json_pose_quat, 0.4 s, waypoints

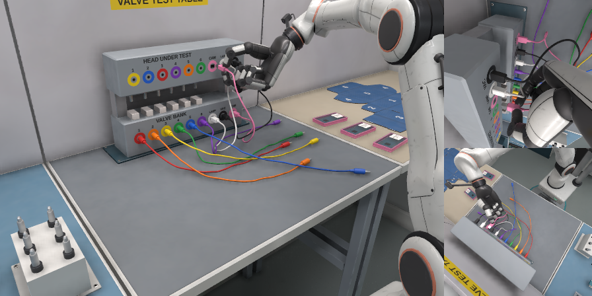R 742 -17 1066, 36 93 -1, 0 -1 -100, 0, tips 25 51 154, 27 79 157, 9 64 90, -14 61 79, -31 59 72. Base. Camera -83 460 1312, 77 -45 -45, -50 -87 1
{"arm": {"position": [0.742, -0.017, 1.066], "rotation": [0.691, -0.699, 0.131, -0.131], "gripper": 0.000, "thumb": [0.025, 0.051, 0.154], "index": [0.027, 0.079, 0.157], "middle": [0.009, 0.064, 0.090], "ring": [-0.014, 0.061, 0.079], "little": [-0.031, 0.059, 0.072]}, "base": [0.000, 0.000, 0.000]}

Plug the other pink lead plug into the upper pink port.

{"arm": {"position": [0.745, -0.017, 1.065], "rotation": [0.691, -0.697, 0.133, -0.133], "gripper": 0.001, "thumb": [0.026, 0.059, 0.151], "index": [0.028, 0.070, 0.152], "ring": [-0.015, 0.060, 0.080], "little": [-0.030, 0.059, 0.072]}}
